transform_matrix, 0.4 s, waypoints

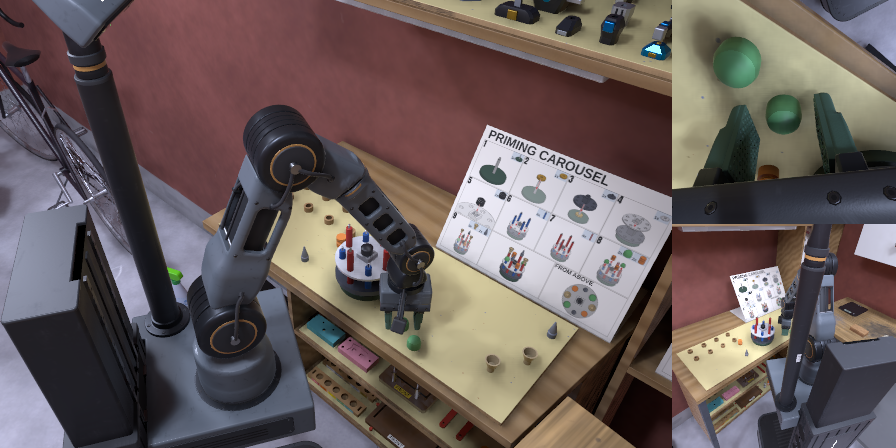R 393 36 35, -1 0 -100, -96 29 1, 46. Base. Camera 79 -675 922, 19 74 -64, 97 -26 -2
matrix: -0.290 -0.957 -0.006 0.393 -0.957 0.290 0.002 0.036 0.000 0.006 -1.000 0.035; gripper: 0.046
base: 0.000 0.000 0.000

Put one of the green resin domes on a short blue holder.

matrix: -0.290 -0.957 -0.013 0.394 -0.957 0.290 -0.002 0.036 0.006 0.012 -1.000 0.025
base: 0.000 0.000 0.001
